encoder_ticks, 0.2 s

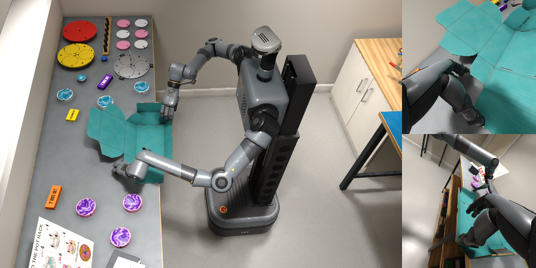R joints 24 61 -30 137 71 -63 -1, 451 -79 974, 3 10 -99, 42 90 10, 57, tips 17 10 124, 27 83 125, 6 83 124, -16 84 121. L joints 38 38 -24 79 68 -68 -11, 668 198 879, -14 -18 -97, -81 59 1, 96, tips 17 19 119, 30 -110 122, 6 -113 121, -19 -113 117. Torso joints 657. Base. Camera 523 1170 2408, -11 -61 -79, -99 11 5
2322,2737,1712,3607,2853,1332,2036,57,17,10,124,27,83,125,6,83,124,-16,84,121,2479,2476,1774,2948,2818,1277,1928,96,17,19,119,30,-110,122,6,-113,121,-19,-113,117,657,0,0,2048

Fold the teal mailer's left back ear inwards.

2405,2665,1634,3541,2792,1309,2082,57,17,10,124,26,83,125,6,83,124,-15,83,121,2436,2468,1763,3002,2758,1309,2028,96,17,18,119,30,-114,119,6,-113,122,-18,-113,117,657,0,0,2048
